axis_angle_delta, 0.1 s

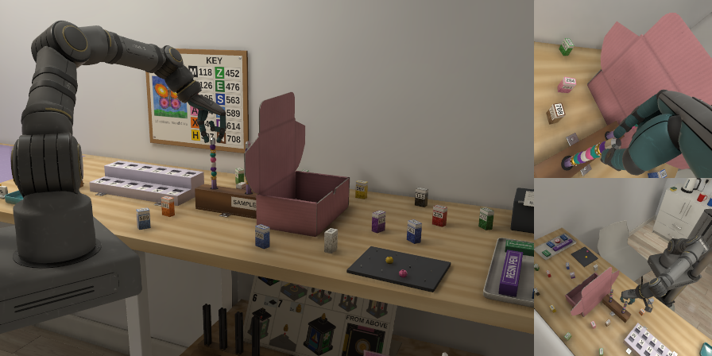R 518 252 187, 0 1 -100, 80 -60 0, 10, tips 13 23 105, 14 53 105, 6 37 59. Base. Camera -170 -1005 498, 54 80 -28, 83 -56 -1

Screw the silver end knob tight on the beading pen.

position: 0.0 0.0 0.0; gripper: 0.6; thumb: -1.1 0.4 0.0; index: 1.0 -0.4 0.0; middle: 0.0 0.0 0.0
base: 0.0 0.0 0.0
